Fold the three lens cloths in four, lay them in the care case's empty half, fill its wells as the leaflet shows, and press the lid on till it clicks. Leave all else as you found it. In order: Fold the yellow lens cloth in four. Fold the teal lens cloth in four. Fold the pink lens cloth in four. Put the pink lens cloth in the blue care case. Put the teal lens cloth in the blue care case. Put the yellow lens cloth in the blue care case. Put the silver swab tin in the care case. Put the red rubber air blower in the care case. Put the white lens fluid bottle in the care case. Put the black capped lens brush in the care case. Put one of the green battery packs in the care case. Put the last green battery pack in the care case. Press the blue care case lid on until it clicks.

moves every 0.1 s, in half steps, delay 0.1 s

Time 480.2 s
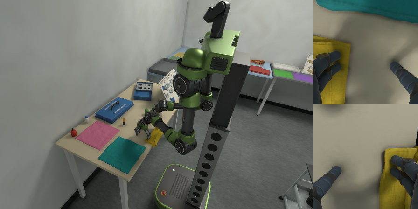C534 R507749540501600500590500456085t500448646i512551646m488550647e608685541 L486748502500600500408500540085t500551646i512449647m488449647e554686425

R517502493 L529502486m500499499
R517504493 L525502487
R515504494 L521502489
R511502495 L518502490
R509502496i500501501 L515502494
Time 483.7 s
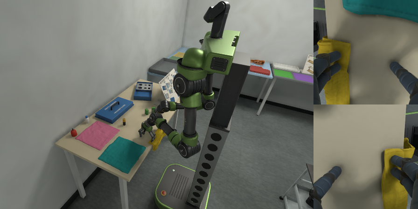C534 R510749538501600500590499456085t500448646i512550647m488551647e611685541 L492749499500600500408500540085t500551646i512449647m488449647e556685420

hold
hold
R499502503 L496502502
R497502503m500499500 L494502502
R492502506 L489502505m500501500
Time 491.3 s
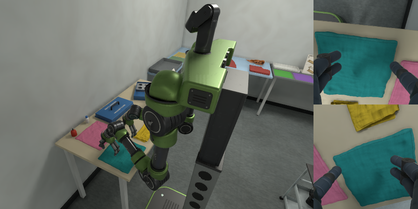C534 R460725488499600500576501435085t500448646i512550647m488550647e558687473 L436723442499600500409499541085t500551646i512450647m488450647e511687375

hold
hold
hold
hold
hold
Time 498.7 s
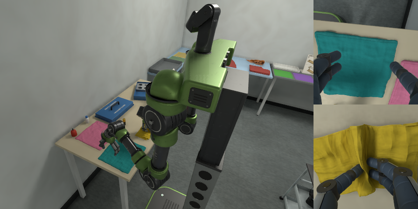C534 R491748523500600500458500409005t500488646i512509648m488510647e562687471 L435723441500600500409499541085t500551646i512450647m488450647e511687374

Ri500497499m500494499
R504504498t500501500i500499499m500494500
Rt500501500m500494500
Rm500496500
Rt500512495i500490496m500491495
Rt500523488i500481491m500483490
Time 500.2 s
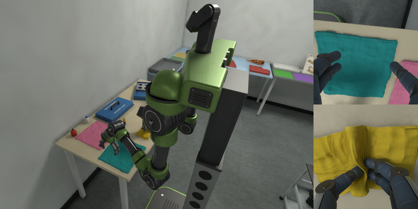C534 R491749523500600500458500409000t500490644i512505646m488505646e562687471 L435723441500600500409499541085t500551646i512450647m488450647e511687374

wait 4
R502506499
hold
R502504499
hold
hold
hold
R504506498
hold
hold
hold
R502500499
R502496499
R502490499
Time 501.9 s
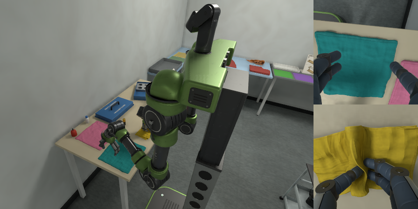C534 R491748523500600500458500409000t500490644i512504646m488504646e562687471 L435723442500600500409499541085t500551646i512450647m488450647e511687374

R501482497
R501474497
R500468496
R499464494
R497460493
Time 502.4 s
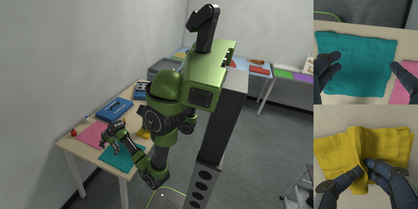C534 R491743522500600500458500409000t500490644i512504646m488504645e562687471 L435723442500600500409499541085t500551646i512450647m488450647e511687374

R496460491
R493460490
R495462487
R495462487
R494462485
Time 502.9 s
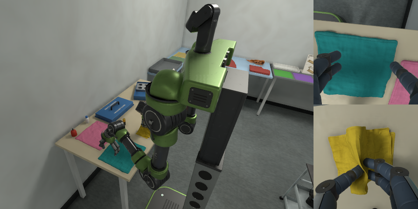C534 R489735520500600500459500409000t500490644i512504646m488504645e561687472 L435723442500600500409499541085t500551646i512450647m488450647e511687374

R490464482
R489466479
R488468477
R488470477
R488474477
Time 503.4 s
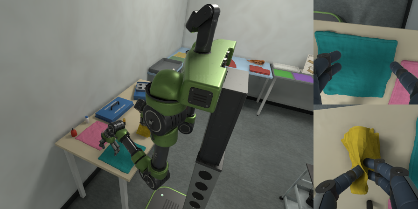C534 R487727516500600500458500409000t500490644i512504646m488504645e560687472 L435723442500600500409499541085t500551646i512450647m488450647e511687374

R491478478
R492482482
R494486485
R496490491
R498494494
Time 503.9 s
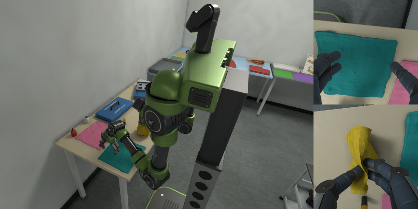C534 R484724512500600500458500409000t500490644i512504646m488504645e558687473 L435723442500600500409499541085t500551646i512450647m488450647e511687374

hold
R501498497
hold
hold
hold
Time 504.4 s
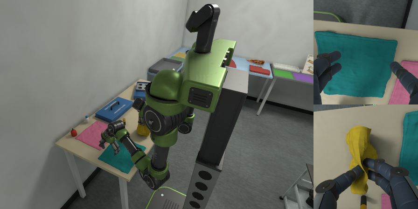C534 R484724512500600500458500409000t500490644i512504646m488504645e558687473 L435723442500600500409499541085t500551646i512450647m488450647e511687374

hold
hold
hold
hold
hold
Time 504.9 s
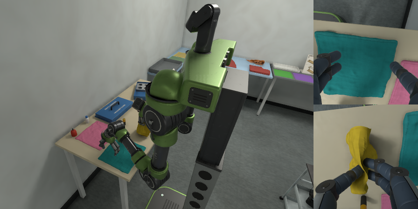C534 R484724512500600500458500409000t500490644i512504646m488504645e558687473 L435723442500600500409499541085t500551646i512450647m488450647e511687374

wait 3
R503500501
R504504505
R506508508502502499500
R507510510
R506512515
R508514518
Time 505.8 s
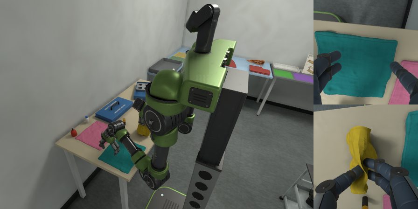C534 R485725513500600500458500409000t500490644i512504646m488504645e558687473 L435723442500600500409499541085t500551646i512450647m488450647e511687374

R509516520
R511516521
R512518523
R513518525499500503500
R511516526
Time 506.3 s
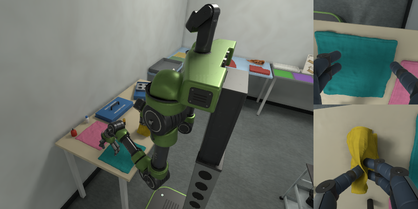C534 R487729518500600500458500409000t500490644i512504646m488504645e559687473 L435723442500600500409499541085t500551646i512450647m488450647e511687374

R511516526497500503500
R511516526494500502500
R513516525494500502500
R513514525494500502500
R511516526494500502500
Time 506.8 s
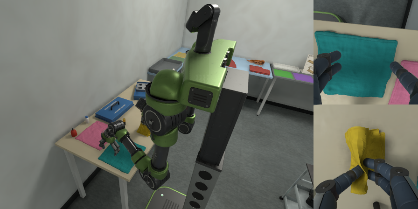C534 R489733525498600496458496410000t500490644i512504646m488504645e559687472 L435723442500600500409499541085t500551646i512450647m488450647e511687374

R511516526495500504500
R511518526493500505500
R513518525493500505500
R510518524493500503500
R510518524493500503500
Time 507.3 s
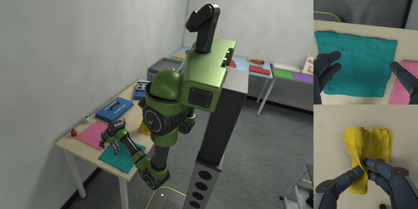C534 R491737530496600491458490410000t500490644i512504646m488504645e559687473 L435723442500600500409499541085t500551646i512450647m488450647e511687374

R510518524491500504500
R511518526492500506500
R513518525492500506500
R513516525492500506500
R512516523491500504500
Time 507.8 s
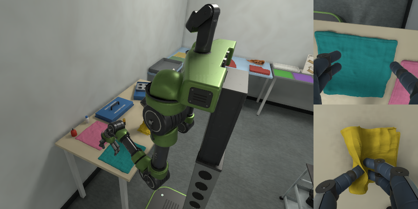C534 R493741535492598485458483411000t500490644i512504646m488504645e557687474 L435723442500600500409499541085t500551646i512450647m488450647e511687374

R512516523491500504500
R511516521491500504500
R512514519493500503500
R509510516494498502500
R507508512496500502500
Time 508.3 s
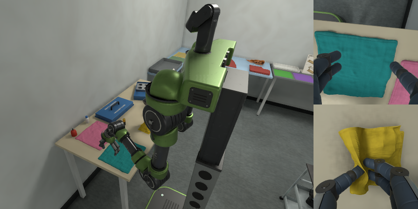C534 R495745540490597478459475412000t500490644i512504646m488504645e555687477 L435723442500600500409499541085t500551646i512450647m488450647e511687374

R506506508496500502500
hold
hold
hold
R501498502499500503500t500525485i500479488m500480489
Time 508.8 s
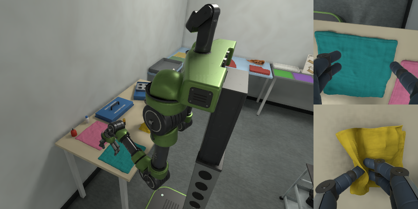C534 R496746542489596475459473413000t500490644i512504646m488504645e555687477 L435723442500600500409499541085t500551646i512450647m488450647e511687374

R502498504499498503500t500516491i500489493m500489493
R503496507t500496499i500509499m500509499
R504494509t500481502i500523501m500523501
R507492510502500499500t500478503i500524502m500525502
R507492510504500498500i500518501m500518501
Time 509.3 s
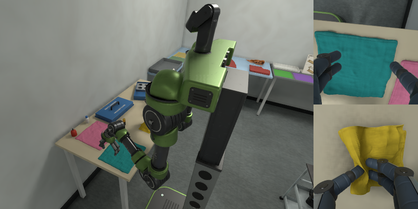C534 R496746543488596475460472413020t500480644i512518646m488518646e554687478 L435723442500600500409499541085t500551646i512450647m488450647e511687374

R507492510506500498500t500493500i500508500m500507500
R507492510506500498500t500499500i500502500
R507492510506500498500
R507494512506500498500
R507494512506500498500
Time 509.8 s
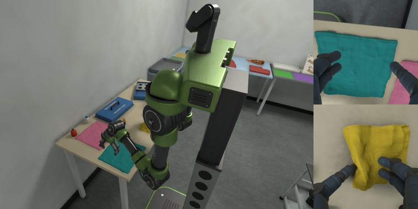C534 R498744546490597478460476412042t500470646i512529647m488529646e554687478 L435723442500600500409499541085t500551646i512450647m488450647e511687374

R507492510506500498500
R507490510506500498500
R506488508506498498500
R504482505507494497500
R503474501509492496500
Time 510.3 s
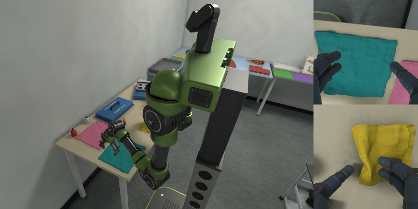C534 R499742549492598482460480411042t500470646i512529647m488529646e554687478 L435723442500600500409499541085t500551646i512450647m488450647e511687374

R500464496513486495500
R497456488515482494500
R492448475516480496500
R486446467516480496500
R484452461516482496500
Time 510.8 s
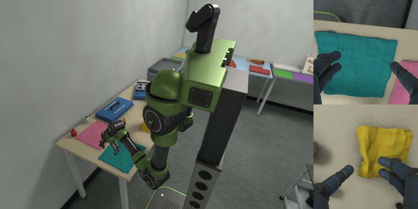C534 R498734547497600491470491405042t500470646i512529647m488529646e557687475 L435723442500600500409500541085t500551646i512450647m488450647e511687374

R484462461516486496500
R490476472510490498500
hold
hold
hold
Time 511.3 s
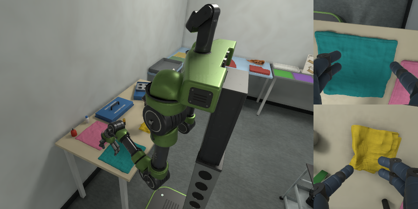C534 R496728541500600500478500402042t500470646i512529647m488529646e559687472 L435723442500600500409499541085t500551646i512450647m488450647e511687374

R503504501500502500500
R504508505498504501500
R506514508496508502500
R507520512494512502500
R511526515494514501500
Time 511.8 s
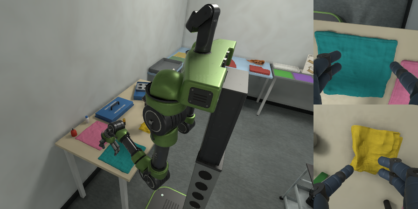C534 R496730543499600498474497403042t500470646i512529647m488529646e559687473 L435723442500600500409499541085t500551646i512450647m488450647e511687374

R512532517492514501500
R511534515490516502500
R508534514491516504500
R507532512491516504500
R508530508491514504500
